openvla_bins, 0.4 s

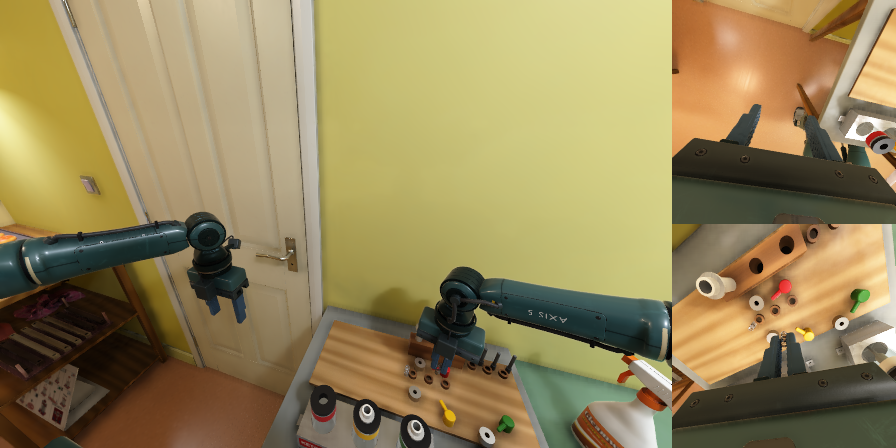R 224 302 483, 0 91 42, 83 24 -50, 9. L -247 202 511, 0 91 42, 95 13 -28, 62. Base. Camera 588, 0 -91 -42

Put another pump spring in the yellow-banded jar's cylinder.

55 117 79 128 128 128 18 128 128 128 128 128 128 145 128 128 128
